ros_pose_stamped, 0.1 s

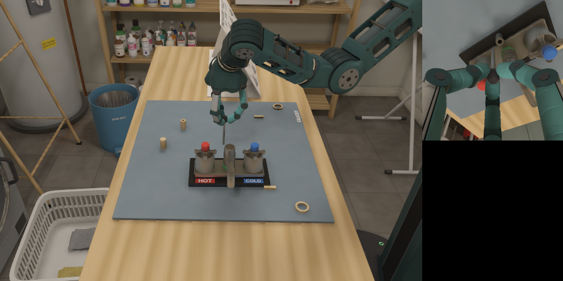R 549 222 159, 1 1 -100, -67 74 0, 10, tips 0 -13 152, 12 7 151, -11 7 152. Base. Camera 390 1001 680, 19 -78 -60, -97 -25 1
pose: {position: {x: 0.5489, y: 0.2218, z: 0.1595}, orientation: {x: -0.359, y: 0.933, z: 0.002, w: 0.005}}
gripper: {position: 0.0101}
thumb: {thumb_x: 0.0000, thumb_y: -0.0129, thumb_z: 0.1516}
index: {index_x: 0.0120, index_y: 0.0069, index_z: 0.1514}
middle: {middle_x: -0.0115, middle_y: 0.0066, middle_z: 0.1517}
base: {forward: 0.0000, left: 0.0000, turn_left: 0.000}

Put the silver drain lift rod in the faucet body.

pose: {position: {x: 0.5397, y: 0.2298, z: 0.1506}, orientation: {x: -0.338, y: 0.941, z: 0.001, w: -0.002}}
gripper: {position: 0.0000}
thumb: {thumb_x: 0.0000, thumb_y: -0.0056, thumb_z: 0.1479}
index: {index_x: 0.0032, index_y: 0.0020, index_z: 0.1467}
middle: {middle_x: -0.0014, middle_y: 0.0012, middle_z: 0.1460}
